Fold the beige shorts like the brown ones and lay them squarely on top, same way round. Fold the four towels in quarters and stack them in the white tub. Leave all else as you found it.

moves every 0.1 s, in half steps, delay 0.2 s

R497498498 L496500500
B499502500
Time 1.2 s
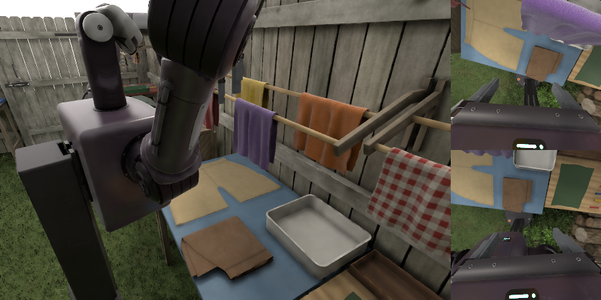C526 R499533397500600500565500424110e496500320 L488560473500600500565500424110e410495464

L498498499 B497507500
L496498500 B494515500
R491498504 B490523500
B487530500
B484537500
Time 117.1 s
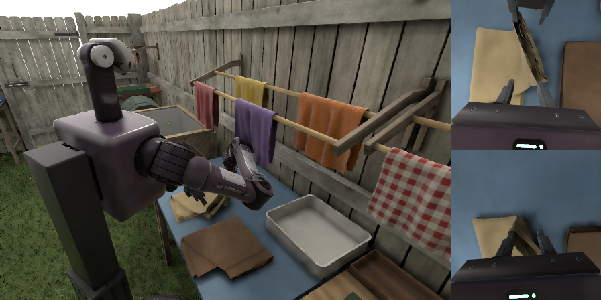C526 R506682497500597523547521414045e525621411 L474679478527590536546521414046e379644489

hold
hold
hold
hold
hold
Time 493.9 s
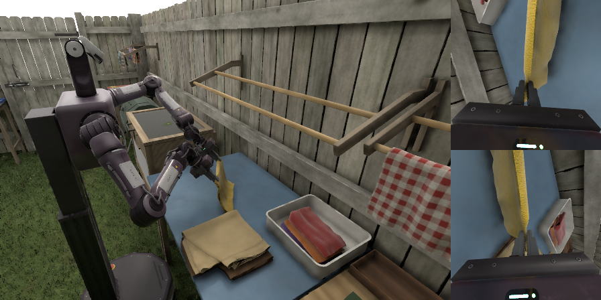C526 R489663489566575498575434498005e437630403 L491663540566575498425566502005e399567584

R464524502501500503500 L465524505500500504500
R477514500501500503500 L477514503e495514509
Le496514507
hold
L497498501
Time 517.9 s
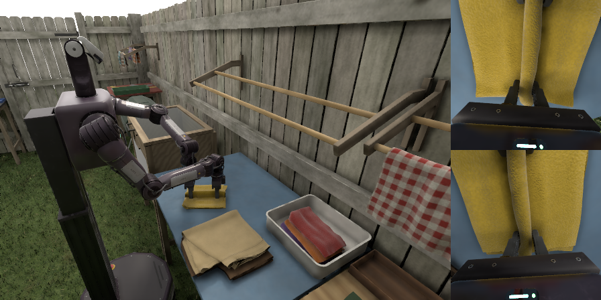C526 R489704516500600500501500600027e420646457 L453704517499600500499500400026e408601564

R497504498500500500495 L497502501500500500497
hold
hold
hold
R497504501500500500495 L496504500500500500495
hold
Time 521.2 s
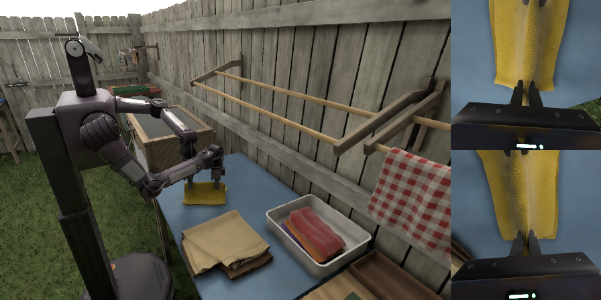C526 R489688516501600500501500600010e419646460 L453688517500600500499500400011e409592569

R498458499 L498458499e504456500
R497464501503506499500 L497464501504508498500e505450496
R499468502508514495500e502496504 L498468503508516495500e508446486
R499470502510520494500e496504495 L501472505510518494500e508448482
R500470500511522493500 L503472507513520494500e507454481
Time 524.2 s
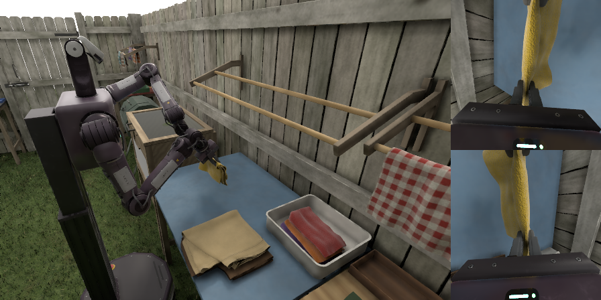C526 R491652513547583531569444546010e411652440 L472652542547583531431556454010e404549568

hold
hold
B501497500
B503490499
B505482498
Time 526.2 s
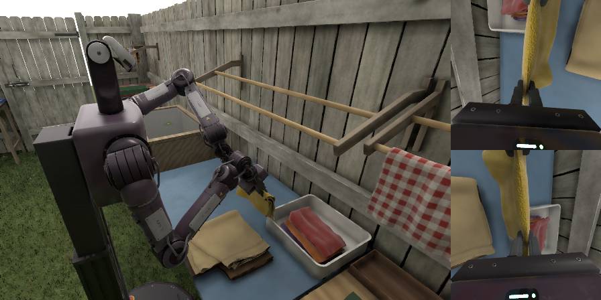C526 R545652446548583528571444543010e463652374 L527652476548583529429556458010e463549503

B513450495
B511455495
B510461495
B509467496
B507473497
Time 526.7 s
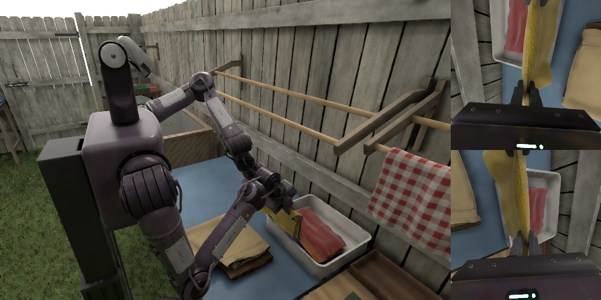C526 R564652420549583528572444541010e480652352 L547652451548583528428556459010e482549480

B505480498
B504488499
hold
hold
hold
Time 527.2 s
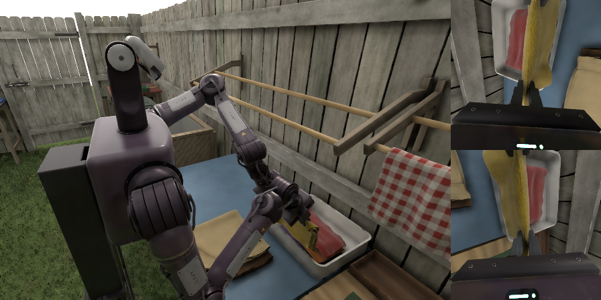C526 R572652410549583527572444540010e486652344 L555652441549583527427556460010e489549473

hold
hold
hold
hold
hold
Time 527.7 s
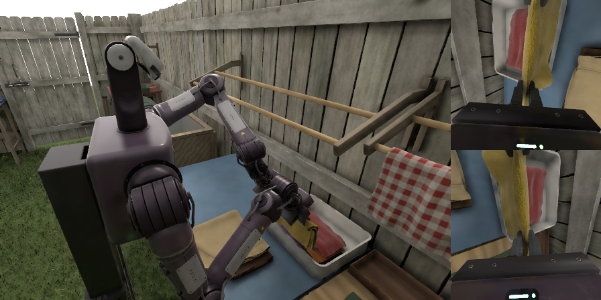C526 R571652411549583527572444541010e485652344 L554652442549583527428556460010e489549472

hold
hold
hold
hold
hold
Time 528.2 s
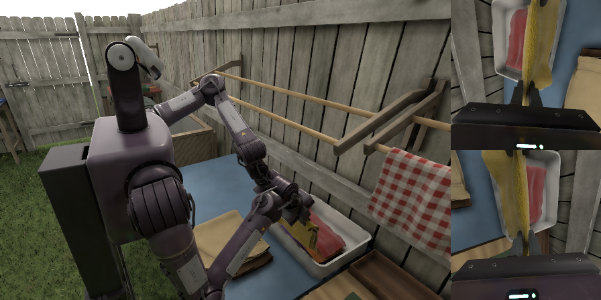C526 R571652411549583527572444541010e485652344 L554652441549583527428556460010e489549472

hold
R517498510502500497500 L517496510502500497500
R537498520504502493500 L537494520504500493500
R547498523504502493500 L546494525504502493500
R548496524504500493500 L547496526504502493500
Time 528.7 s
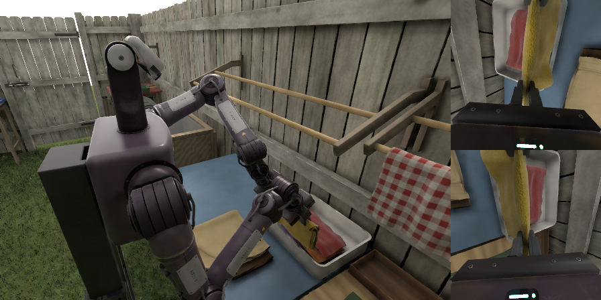C526 R574652412550582528571442540010e487652346 L557651443550582528428557460010e489550472

R546496525505500491500 L547494526505502491500e506508494
R546496525505502491500 L546494525505502491500
R547496526505502491500 L546494525503500490500e508526507
R549496527505500491500 L549496527502500492500e509536512
R551496528504500493500 L552498531504500493500e508526502
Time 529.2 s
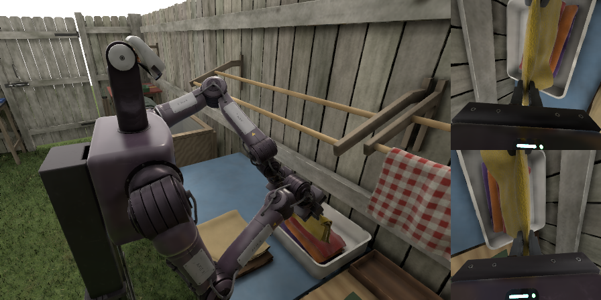C526 R588651419556577530568436537010e494649353 L571650450556577531432564463010e491553472

R553496529505502491500 L553496529505502491500e509528501
R556500531506502490500 L556500531506502490500e511538502
R560506533506500490500 L561502534505500487500e513544498
R565512536507500488500 L563508535507500488500e511552497
R565520536507500488500 L563514535507500488500e515558490
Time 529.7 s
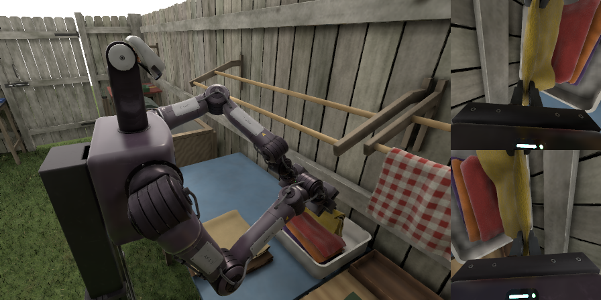C526 R604652427561572533563430534010e501644361 L587651458561572533437570466010e493562473

R556526531505500487500 L558518532505500487500e512560491
R546528525505500487500 L547520526504500489500e513556487
R534532520505500491500 L534524520505500491500e511550481
R524536514504500493500 L525526513504502493500e507548483
R515538509503500495500 L515530509501502494500e503548490
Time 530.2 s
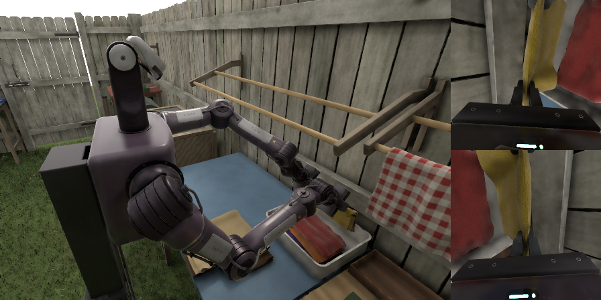C526 R620659436568563537556423530010e508638366 L603656467568564537444577470010e496576471

R509538505503500495500e508492510 L509532505501500494500e503544488
R500530500501502498500e503484507 L499528502501500498500
R490524494e499492502 L489522496499500502500
R479522488498500503500 L478522489498500503500
R478514487 L475514487
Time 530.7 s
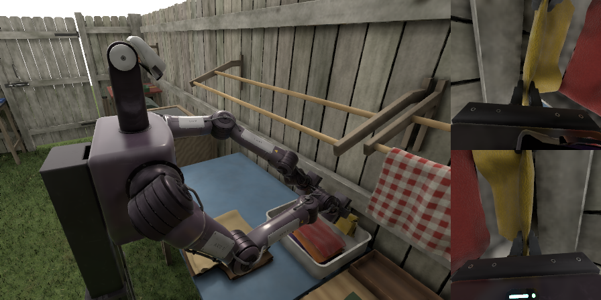C526 R623669438570561538554421529010e508638367 L606665469569561538446579471010e496584469

R475512487498500503500 L475510487498500503500
R475508487497500505500 L474508489497500505500
R475504487497500505500 L474506489497500505500
R473504486498500503500 L472504488497500505500
R471504485498500503500 L470504487497500505500
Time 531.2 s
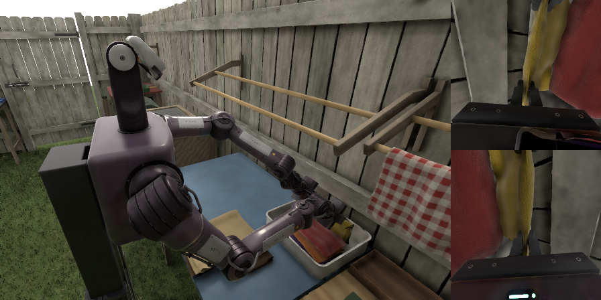C526 R617673434567565536558424531010e504642364 L600669465567565536443576469010e495584472

R471504485497500505500 L470504484497500505500
R471502483497500505500 L470502484497498505500
R471500483498500503500 L470500484
R481500489498500503500 L480500490498500503500
L492498498
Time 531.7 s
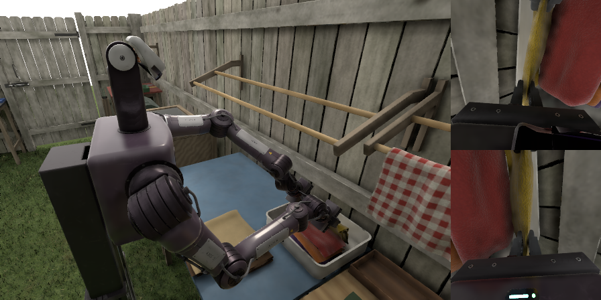C526 R610674431564568535560427533010e499645360 L593670462564569535440573467010e494582475

hold
hold
hold
hold
hold
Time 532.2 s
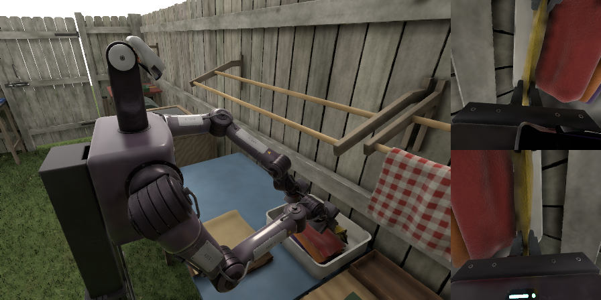C526 R609675430563569535561428533010e499646360 L592670461563570534439572466010e494582475

hold
hold
R487502495499500502500 L486500496e500498496
R477504488498500503500 L474504489500500504500
R471506485498500503500 L470506487
R476508486498500503500 L475508487498500503500
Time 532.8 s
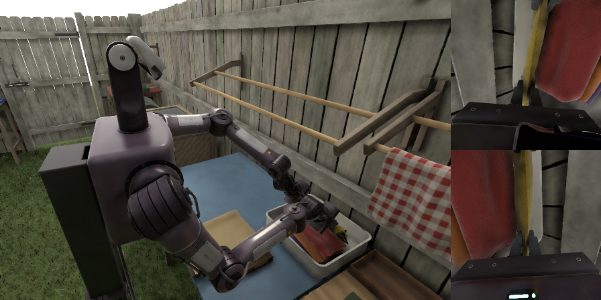C526 R607675429562570534562429533010e497647359 L590671460563570534439571466010e494581476

R479510488497500505500e490502501 L477510488497500505500
R480512490e491502504 L480510490497500505500
R482512492498502503500 L482512492497500505500
R483514490497502505500 L482514492
R485518491497500505500 L483518493498500503500
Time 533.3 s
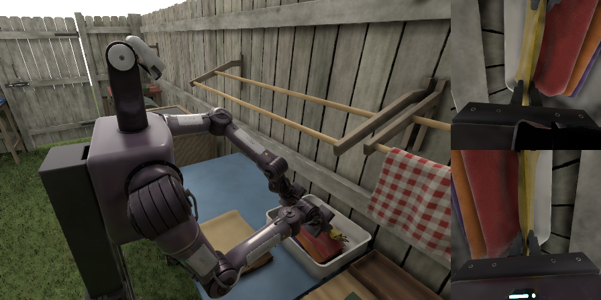C526 R601678426560573533564431535010e493648357 L585674457560573532436568465010e494582477

R486520492498500503500 L485520494497500505500
R488520493498500503500 L487520495497500505500
R487518495497500505500 L487518495498500503500
R489518496497500505500 L487516495498500503500
R490516494497500505500 L489514496498500503500
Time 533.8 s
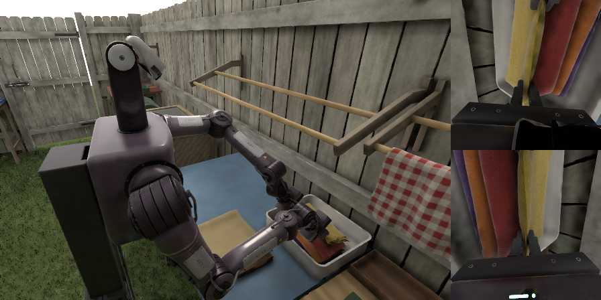C526 R598683424557576532566435536010e491649356 L581679455557576531433565464010e494585476

R491514495497500505500 L490514497497500505500
R493512496 L490512497
R495508497 L494506499
R495502497499500502500 L496502500499500502500
hold
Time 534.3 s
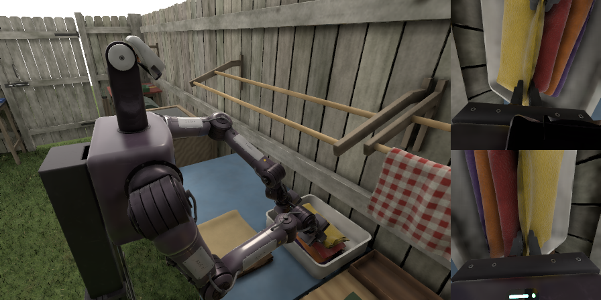C526 R596688423555578530569437537010e490649356 L579683454555578529431562462010e493587476

hold
R498500499
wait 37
R493496496 L490496497
R488494493499500502510 L485494494500500500510
R486494492 L487494495
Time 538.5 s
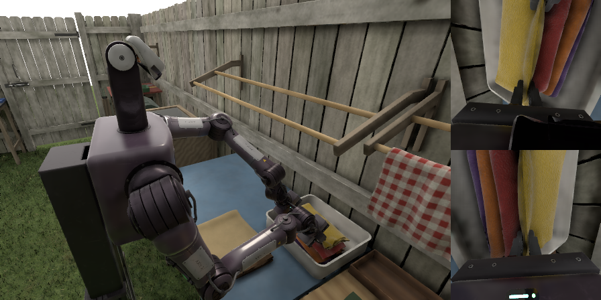C526 R596688423554578530569438537010e490650356 L579683454554579529431562462010e493587476

R490496494499500502530 L490494497500500500530e503492495
R492494498 L492492498e502494497
R493492496498500499526 L493492496500500500523e501498498
R489492496 L489492496499500502500
R483490493499500502503 L483490493499500502503
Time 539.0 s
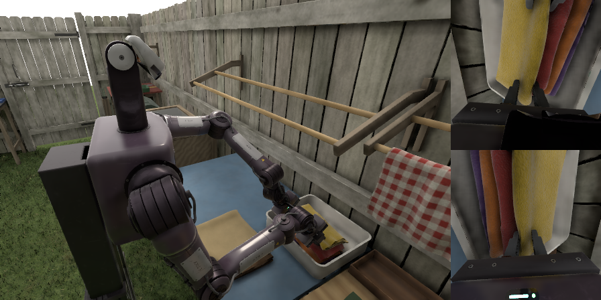C526 R594686422554579530569438538038e489650354 L577682453554579529431562462041e493585477

R478488489 L478488489499500502500
R477488488499500502500 L477488488499500502500
R475486487498500503500 L473486486498500503500
R473482486498500503500 L471484485
R470478484498500503500 L471480485498500503500
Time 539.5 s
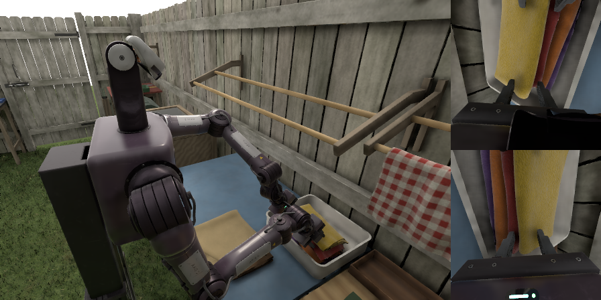C526 R589684419553580529570440538046e486651351 L572680450553580528430560462046e492583479

R470474484498500503505 L470478484498500503505
R470466484 L470472484
R472458484500500500508 L469466489502500501508
R473452482501500498500 L470460492e499478506
R476450481502500497510 L468458491501500498500e496474507
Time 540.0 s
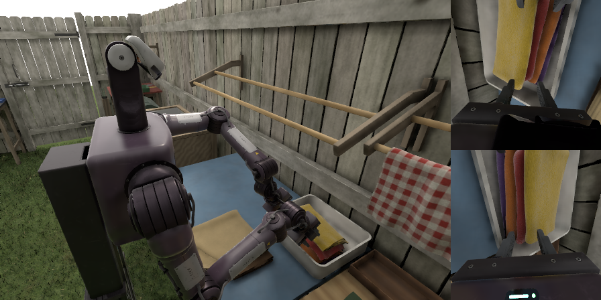C526 R581677415551582528572442539046e482653347 L564673446551582527428558461049e491580482

R477452480502500497500 L468460491502500497500
R476454479502500497510 L469462493503498495504
R477456477503500495500 L468464495503498495500
R478458475503500495500 L467464497503500495500
R478460475501500494500 L465464496503500495500e495466501
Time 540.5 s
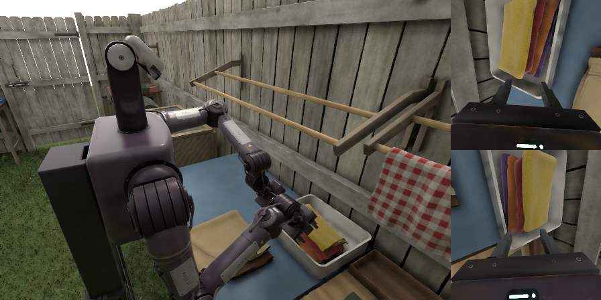C526 R575664409553579529570439538058e477653342 L556663444553579529430561462058e490574484

R479464476501500494500 L467468497503500495500e497454493
R487478483 L478480498e500472493
R496492495500500500503 L491494499501500498503e501496498
R499500502500500500500 Le501500498
R499500502
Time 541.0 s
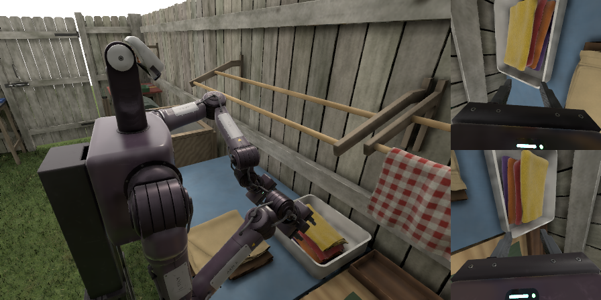C526 R571655403557576531567436537058e474654339 L549655443557577530433564464058e489567483

hold
hold
hold
hold
hold
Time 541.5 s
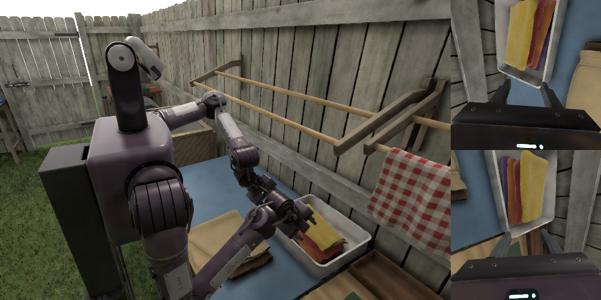C526 R571656404557576531567436537061e474654339 L549656443557576530433564464061e489567483

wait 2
R497498501
hold
R499498502
hold
R497498501
hold
B497503500
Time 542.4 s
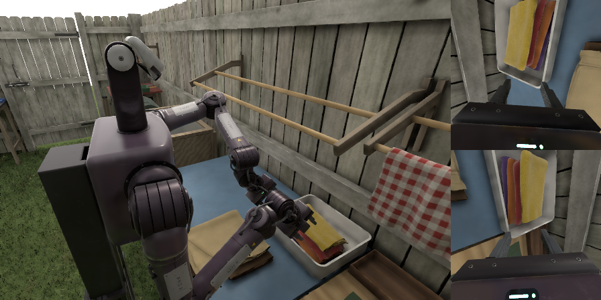C526 R571656404557576531567436537061e474654339 L549656443557577530433564464061e489567483

B490510500
B480520499
B471530499
B464538500
B460541500
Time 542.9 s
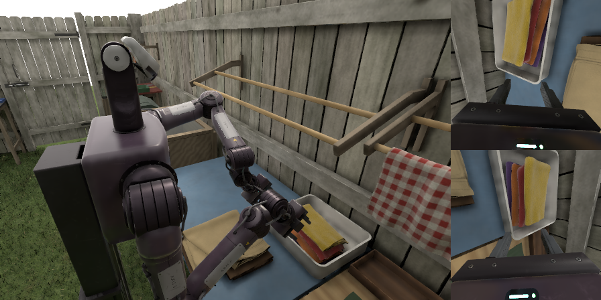C526 R562656407556577531567436537061e464654343 L540656447556577530432564464061e479566488

B460541499
B463538499
B469532499
B477523500
B488512500
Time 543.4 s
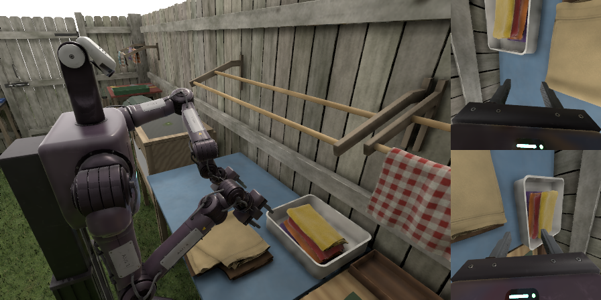C526 R533655420557576530567435537061e437654355 L511656459557576530433565464061e452567499

hold
hold
hold
hold
hold
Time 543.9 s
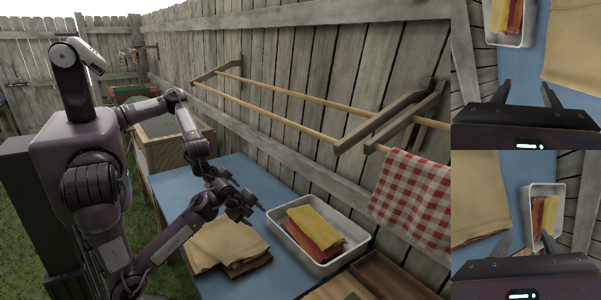C526 R531656421556577531568436536061e433654357 L509656460557577530432564464061e449567500

hold
hold
hold
hold
hold
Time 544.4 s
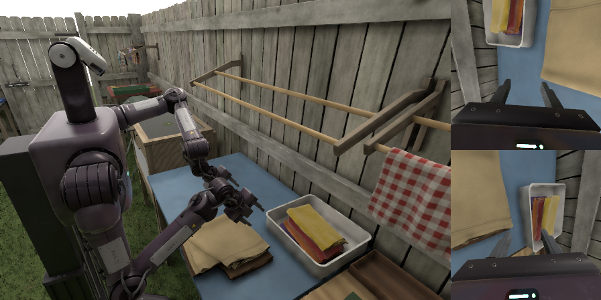C526 R529655421557576531567436537061e433654357 L508656460557576530433564464061e448567500

hold
hold
hold
hold
hold
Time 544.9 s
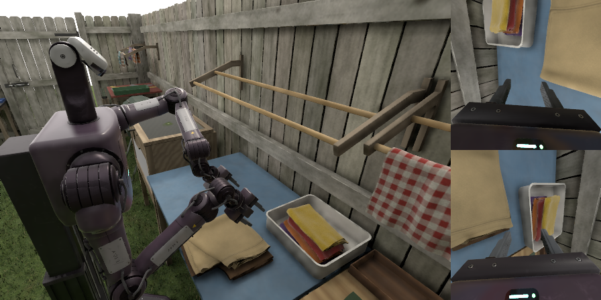C526 R530655421557576531567436536061e433654357 L508656460557577530433564464061e448567500

hold
hold
hold
hold
hold
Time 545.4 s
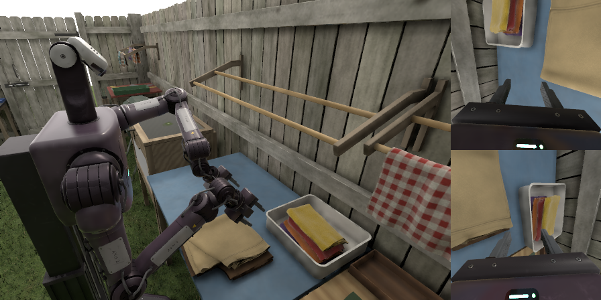C526 R530655421557576531567436537061e433654357 L508656460557577530433564464061e448567500

hold
hold
hold
hold
hold
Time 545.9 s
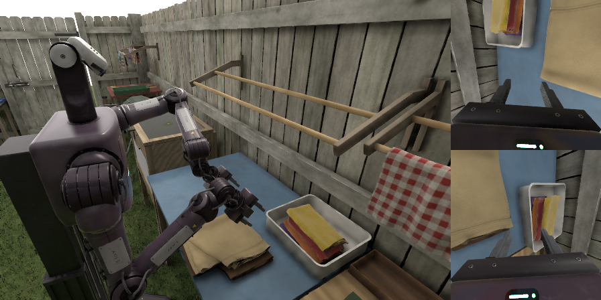C526 R530655421557576531567436537061e433654357 L508656460557577530433564464061e448567500

done
